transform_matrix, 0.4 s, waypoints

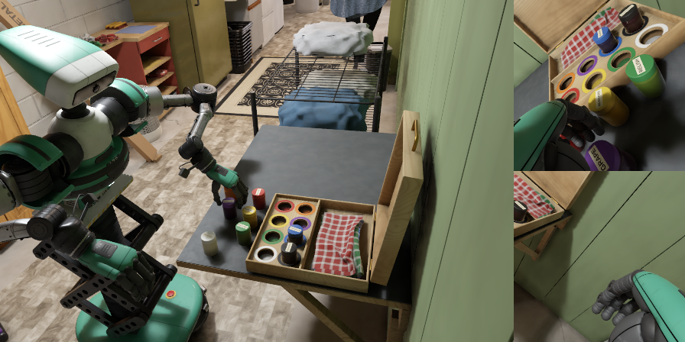R 426 -373 201, 14 2 -99, 99 10 14, 35, tips 15 22 124, 21 71 125, 4 72 125, -13 72 122, -27 73 109. L 447 102 56, 3 0 -100, -100 0 -3, 58, tips 15 -10 125, 21 -83 126, 4 -83 126, -12 -84 121, -28 -86 109. Base. Camera 881 -825 837, -28 79 -55, 96 28 -8
right matrix: -0.097 0.986 0.137 0.426 0.995 0.095 0.017 -0.373 0.004 0.138 -0.990 0.201; gripper: 0.035; thumb: 0.015 0.022 0.124; index: 0.021 0.071 0.125; middle: 0.004 0.072 0.125; ring: -0.013 0.072 0.122; little: -0.027 0.073 0.109
left matrix: -0.003 -1.000 0.029 0.447 -1.000 0.003 0.004 0.102 -0.004 -0.029 -1.000 0.056; gripper: 0.058; thumb: 0.015 -0.010 0.125; index: 0.021 -0.083 0.126; middle: 0.004 -0.083 0.126; ring: -0.012 -0.084 0.121; little: -0.028 -0.086 0.109
base: 0.000 0.000 0.000

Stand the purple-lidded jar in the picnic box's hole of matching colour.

right matrix: -0.096 0.986 0.137 0.426 0.995 0.095 0.018 -0.373 0.004 0.138 -0.990 0.200; index: 0.021 0.072 0.125; ring: -0.012 0.071 0.122
left gripper: 0.048; thumb: 0.015 -0.015 0.125; index: 0.021 -0.079 0.126; middle: 0.004 -0.077 0.126; ring: -0.012 -0.079 0.121; little: -0.028 -0.082 0.109
